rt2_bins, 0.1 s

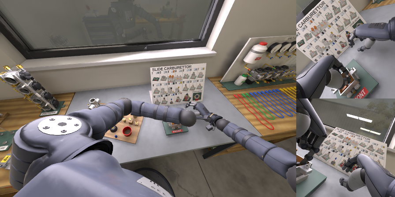R 625 24 47, 12 68 -72, 49 59 64, 23, tips 15 28 124, 23 65 125, 6 66 125, -10 41 66, -22 39 59. L 497 51 62, 2 -2 -100, -88 -48 0, 1, tips 15 -35 125, 16 -57 126, 6 -44 69, -10 -41 61, -21 -40 55. Base. Head 32 48. Camera 117 42 632, 56 36 -74, 54 -84 0

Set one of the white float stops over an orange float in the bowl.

0 128 128 128 128 128 128 194 128 128 128 128 128 128 128 128 128 128 128 128 128 128 128 128 128 128 128 128 128 236 128 129 128 128 126 128 128 128 128 128 128 129 128 128 129 128 128 128 128 128
